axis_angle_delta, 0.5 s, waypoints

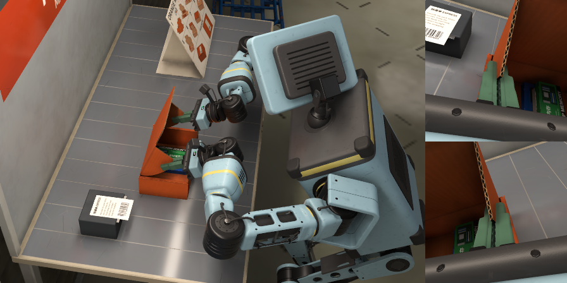R 596 -105 936, 91 -5 -42, -7 -100 -3, 2. L 589 107 935, 91 4 -42, 5 -100 2, 2. Base. Camera 358 1262 2213, 6 -71 -70, -99 -14 6

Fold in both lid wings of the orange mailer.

right position: -1.2 -0.2 -2.6; rotation: -0.10 -0.99 0.08 14.8; gripper: 0.0
left position: -1.3 0.1 -2.2; rotation: -0.01 -0.99 -0.12 14.5; gripper: 0.0
base: 0.0 0.0 0.0
